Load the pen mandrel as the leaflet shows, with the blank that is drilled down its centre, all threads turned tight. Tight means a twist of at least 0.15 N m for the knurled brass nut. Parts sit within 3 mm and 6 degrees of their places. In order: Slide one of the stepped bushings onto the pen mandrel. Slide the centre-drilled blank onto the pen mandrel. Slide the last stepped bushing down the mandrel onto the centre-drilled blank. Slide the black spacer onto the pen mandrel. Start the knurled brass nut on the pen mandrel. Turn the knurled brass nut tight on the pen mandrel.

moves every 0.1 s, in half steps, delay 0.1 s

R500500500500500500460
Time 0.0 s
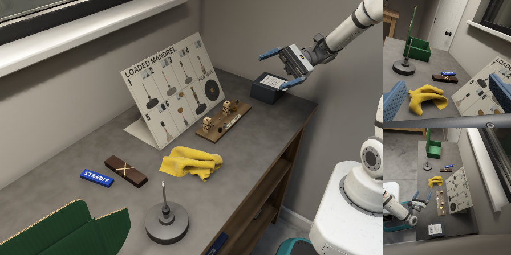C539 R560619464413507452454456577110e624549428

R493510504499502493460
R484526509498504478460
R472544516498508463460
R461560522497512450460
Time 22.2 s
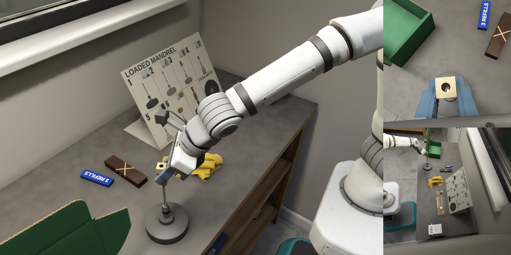C539 R478638372445583507513500599021e593551386

R500564500
R500562500
R503556500
R502544499
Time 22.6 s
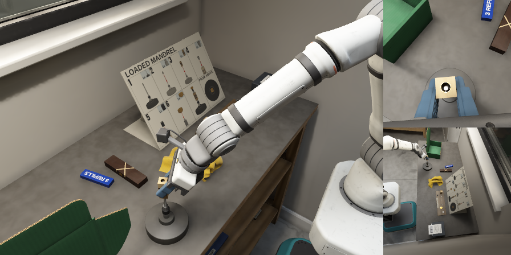C539 R478651372445583507513500599021e588553385

R502534499
R500524500
R501520502
R500514500
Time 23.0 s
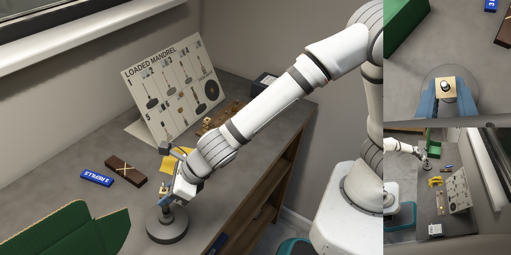C539 R478659372444583507513500599021e584555384

hold
hold
R500506500499500498517
hold
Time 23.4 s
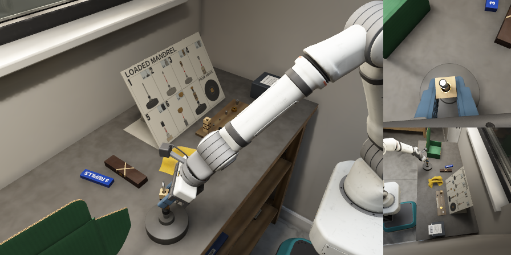C539 R478660372444582507513500599021e583556384

hold
R500500500
hold
hold
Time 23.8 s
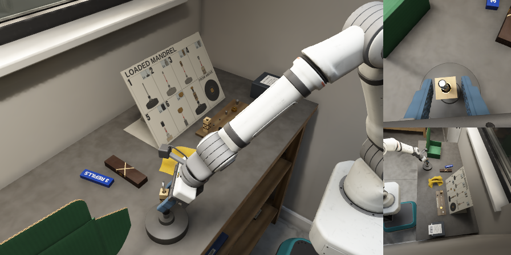C539 R478661372444583507513500599038e583556384

R504498499
R521494498
R544488500
R564488517499506498500
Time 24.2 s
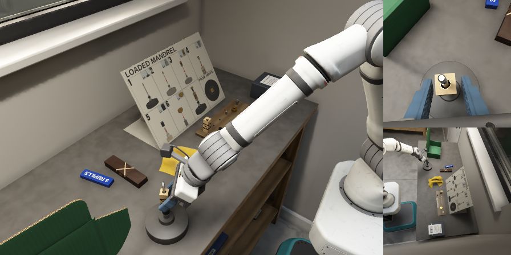C539 R480661372444583507513500599038e584555384

R573490540497512497500
R563498572498518494500
R549504592496524493500
R540508600496526493500
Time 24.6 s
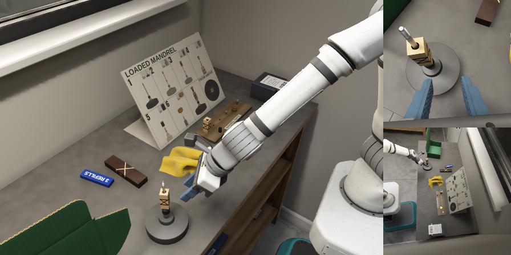C539 R494659381447584510521501598038e595550388

R539506603498526494500
R539506603499526493500
R538506601499526493500
R537506603499526496500
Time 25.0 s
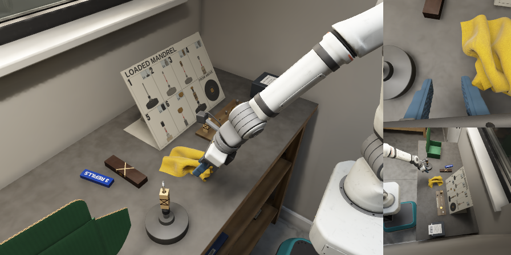C539 R503660403454587518540503592038e600548394

R538506604500526497500
R539506603502526496500
R538506601502528496500
R538504601500528497500
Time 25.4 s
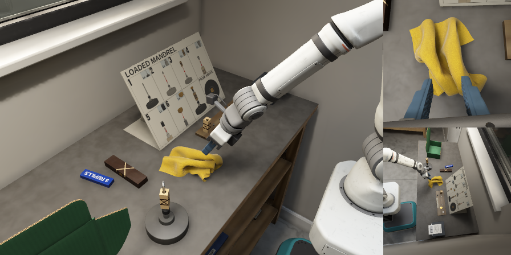C539 R512662425461588525557502582038e602547399

R539504603502526499500
R538506604503526497500
R538506604503528497500
R537504603504528499500
